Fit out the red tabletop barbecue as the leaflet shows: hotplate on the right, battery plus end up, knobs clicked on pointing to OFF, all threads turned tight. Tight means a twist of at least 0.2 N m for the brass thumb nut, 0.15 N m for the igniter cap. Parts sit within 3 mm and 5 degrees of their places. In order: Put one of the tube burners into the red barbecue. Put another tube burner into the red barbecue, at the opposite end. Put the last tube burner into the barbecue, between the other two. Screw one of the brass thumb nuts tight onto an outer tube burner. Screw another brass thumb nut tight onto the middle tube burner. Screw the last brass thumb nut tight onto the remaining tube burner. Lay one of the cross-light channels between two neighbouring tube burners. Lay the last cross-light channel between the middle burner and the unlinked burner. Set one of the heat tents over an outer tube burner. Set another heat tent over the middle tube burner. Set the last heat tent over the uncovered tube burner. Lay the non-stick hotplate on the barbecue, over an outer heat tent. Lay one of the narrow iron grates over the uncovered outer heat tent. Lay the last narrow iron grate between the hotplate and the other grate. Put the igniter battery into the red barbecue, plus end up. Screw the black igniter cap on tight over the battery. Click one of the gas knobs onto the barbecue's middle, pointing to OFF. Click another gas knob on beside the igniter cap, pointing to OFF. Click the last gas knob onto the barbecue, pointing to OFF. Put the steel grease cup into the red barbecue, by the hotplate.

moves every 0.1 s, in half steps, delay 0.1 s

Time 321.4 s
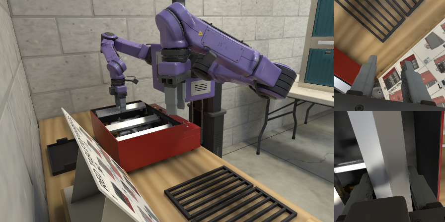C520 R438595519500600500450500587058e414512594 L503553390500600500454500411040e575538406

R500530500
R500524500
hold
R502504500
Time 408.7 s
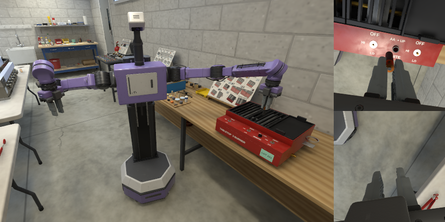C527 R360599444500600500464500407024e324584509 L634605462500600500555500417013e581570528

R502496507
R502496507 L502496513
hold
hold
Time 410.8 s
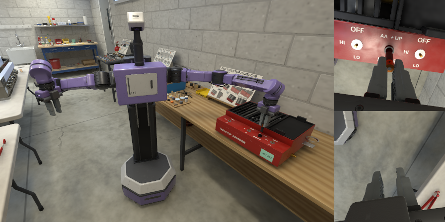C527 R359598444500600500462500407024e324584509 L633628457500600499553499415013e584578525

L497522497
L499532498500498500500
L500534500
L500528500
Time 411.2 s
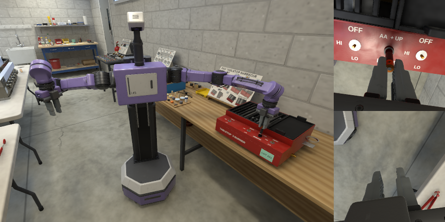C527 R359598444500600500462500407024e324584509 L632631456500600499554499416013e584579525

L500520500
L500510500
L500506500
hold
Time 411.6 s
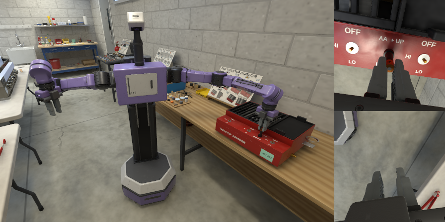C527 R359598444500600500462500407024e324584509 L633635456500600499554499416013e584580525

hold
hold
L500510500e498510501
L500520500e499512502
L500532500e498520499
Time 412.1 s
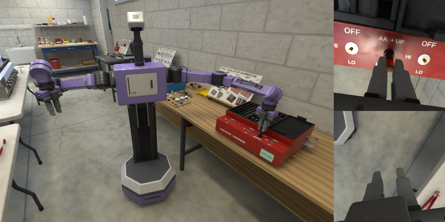C527 R359598444500600500462500407024e324584509 L632635456500600499554499416013e584581525

L500536500e500512500
L500534500e498514499
L500528500e498510499
Le500504500
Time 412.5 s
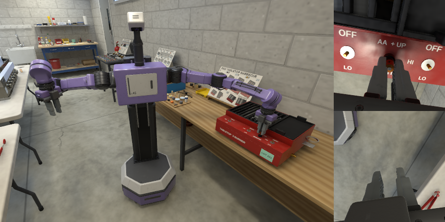C527 R359598444500600500462500407024e324584509 L632641456500600499554499416013e583583525

hold
hold
hold
hold
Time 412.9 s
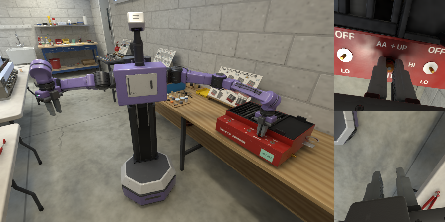C527 R359598444500600500462500407024e324584509 L632643456500600499554499416013e583584525

L500500500500500500511
hold
hold
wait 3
L499498502
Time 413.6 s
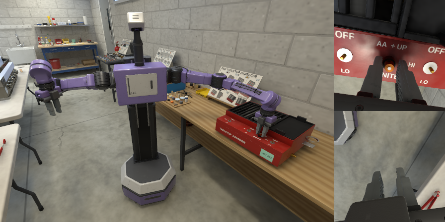C527 R359598444500600500462500407024e324584509 L632643456500600499554499416024e583584525

L499484502
L497466503500502500500
L488434511500506500500
L472412523500510500500
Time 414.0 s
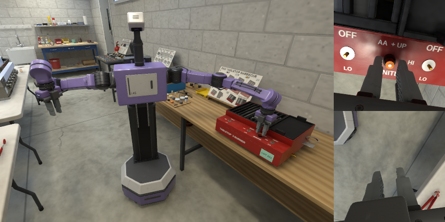C527 R359598444500600500462500407024e324584509 L632640457500600499554499416024e584583525

L450408544500518500500
L430418561500526500500
L416436576502532501500
L408446580501536502500
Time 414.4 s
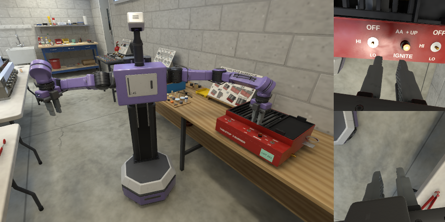C527 R359598444500600500462500407024e324584509 L623625464501600499544498410024e587578538

L405452583501536502500
L405454583501536502500
L405454585504536501500
L405454583504538501500e485502581
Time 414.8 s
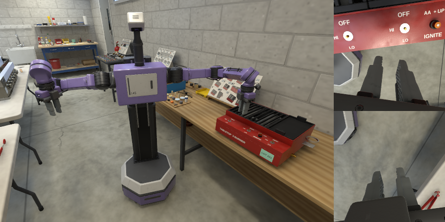C527 R359598444500600500462500407024e324584509 L607616478501600498524498403024e587578557

Re498498501 L403454582504538501500e484498577
L406454581503536503500
L414462575503532503500
L428468562501528502500
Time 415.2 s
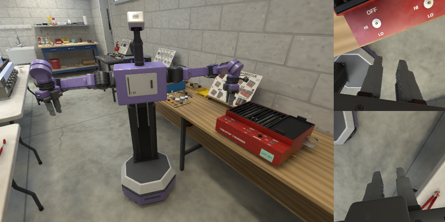C527 R359599444500600500462500407024e324584509 L591608492501600499502499400024e585579571

L453488541
L475504522502510501500
L491512508
hold
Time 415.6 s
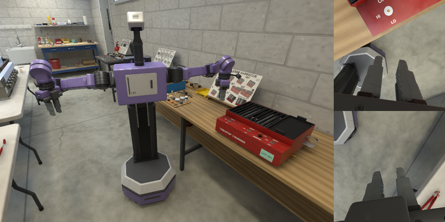C527 R359598444500600500462500407024e324584509 L583606499501600499492499400024e582579578

hold
hold
hold
B498500502
B490500509
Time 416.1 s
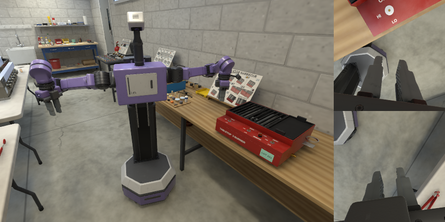C527 R359598444500600500462500407024e324584509 L583607499501600500491500400024e582579579

B479500518
B467499525
R500496508 B457499529
B447499537
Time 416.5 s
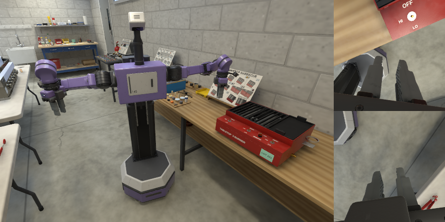C527 R365599446500600500469500405024e325584508 L584607517501600500499500400024e578579593

R499500502 L499498504 B440499545
L499498504 B434498552
R501498502 B430498559
B427497561
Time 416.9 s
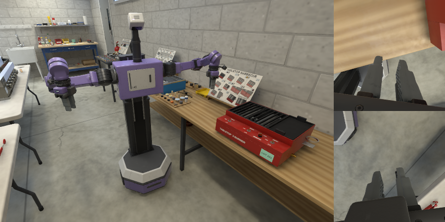C527 R373599459500600500483500401024e324584514 L580607560501600500513500401024e564579631

B427497562
B430497562
B434498558
B440498554
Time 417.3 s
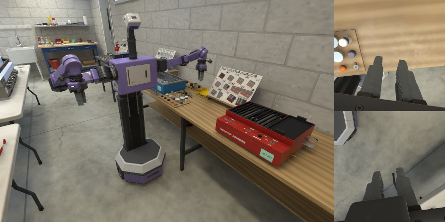C527 R381598474500600500500500400024e324584520 L568607610501600500530499404024e540579677

B447499548
B456499541
B467500530
R499502496 B478500521
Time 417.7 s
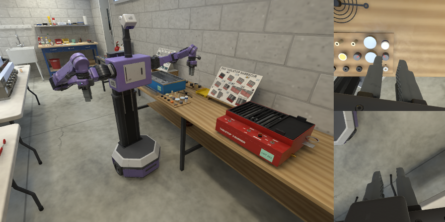C527 R385598486500600500512500401024e322584524 L553606643501600500541499409024e516579709

L504502493 B490500510
L504502493
R501502496
hold
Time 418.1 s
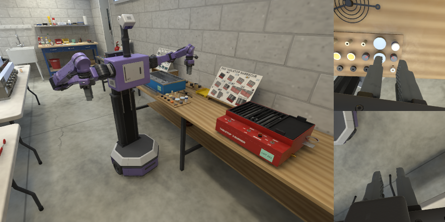C527 R385598488500600500515500401024e322584525 L551607648501600500543500410024e509579716

hold
hold
hold
L501500498
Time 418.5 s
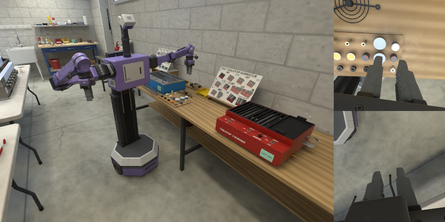C527 R385598488500600500515500401024e322584525 L551607649501600500543500410024e509579716

hold
hold
hold
L504490509500496500500
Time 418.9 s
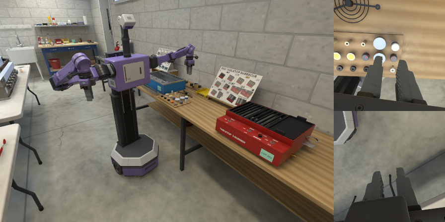C527 R385598487500600500515500401024e322584525 L551607649501600500543500410024e509579716

L512484524500490500500
L528490556500478500500
L542502585500466500500
L554514609500458500500
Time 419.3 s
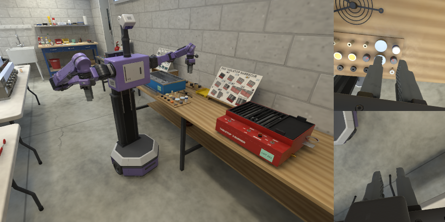C527 R385599487500600500515500401024e322584525 L553605654501600500550500414024e508579717

L555518618500454500500
L549518620500452500500
L534518620500452500500
L517518621500452500500
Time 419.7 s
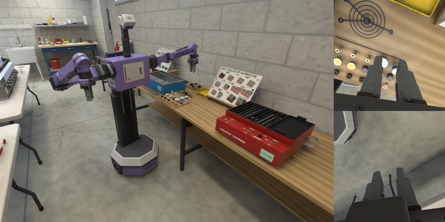C527 R386598487500600500515500401024e322584525 L562608674500600500572500430024e500581722

L500518621501452498500
L483518622501452498500
L467518622501452498500
L458518623500452500500
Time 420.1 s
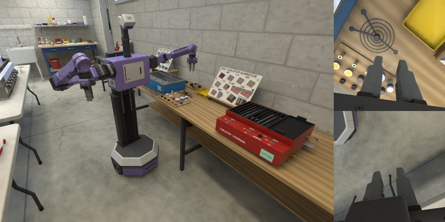C527 R385598487500600500515500401024e322584525 L562611695501600500589499454024e490583726

L456518623500452500500
L462518624500452500500e435518510
L467520628502452501500e448516506
L475520628501452502500e466516503
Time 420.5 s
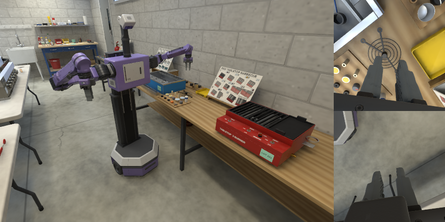C527 R385598487500600500515500401024e322584525 L555614717502600499598498481024e477585729

L483520630501452502500
L489518632500452500500
L493518633500452500500
L493518633500452500500
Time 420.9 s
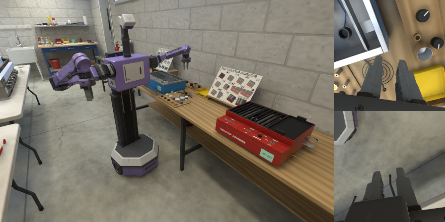C527 R385598487500600500515500401024e322584525 L552618739501600500599499510024e472588730

L495518634502452501500e528508496
L495518634502452499500e539508495
L496520630502454499500e550508492
L497532610502462499500
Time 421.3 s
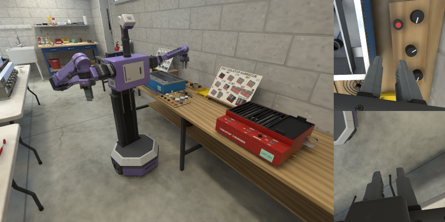C527 R385598487500600500515500401024e322584525 L550621763501600499592500538024e476589729

L499546581502470501500
L501546546
L502534521502492499500
L503518505
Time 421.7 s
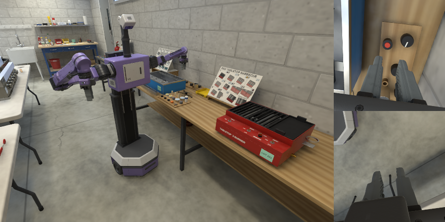C527 R386598487500600500515500401024e322584525 L550628776500600499585501553024e484590727

L502506501
hold
hold
hold
L503510497500500500518
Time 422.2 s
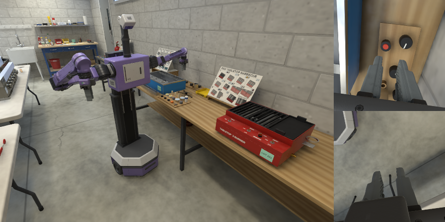C527 R385598487500600500515500401024e322584525 L550630777501600500584499554024e483591727

L505524491
L507552481
L512574474e491536495
L515592469e493548490
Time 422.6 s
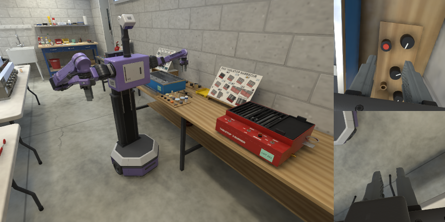C527 R385598487500600500515500401024e322584525 L551635775501600500584499554042e483593727

L516598467500500500500e497548489
L515588471e497540489
L511572478e498530491
L506548487e500520494
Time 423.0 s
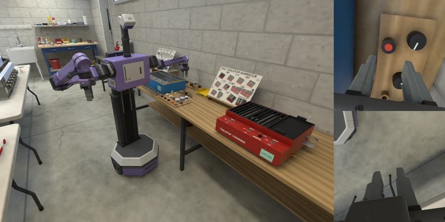C527 R386598487500600500515500401024e322584525 L554651769501600500584499554042e482600725

L502530494
hold
hold
L500500500
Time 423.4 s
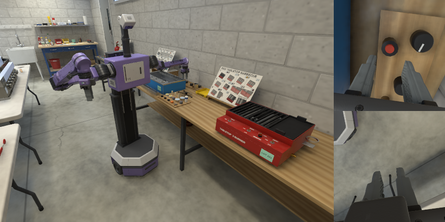C527 R385598487500600500515500401024e322584525 L554656768501600500584499554042e482603724

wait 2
L494490507
L490488514
L489518516
L490558512
L496576507e510528488
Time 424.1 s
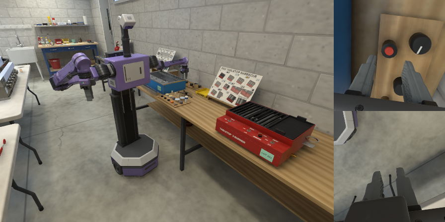C527 R385598487500600500515500401024e322584525 L553656770501600500584499554042e481603725

L499566504
L502546501
L500530500
L498516499
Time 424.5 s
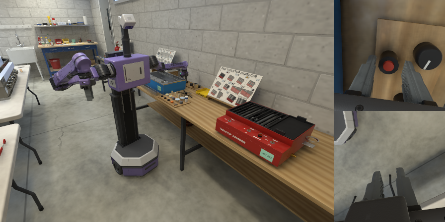C527 R386598487500600500515500401024e322584525 L552668771501600500584499554042e483607723

hold
L500502500
hold
hold
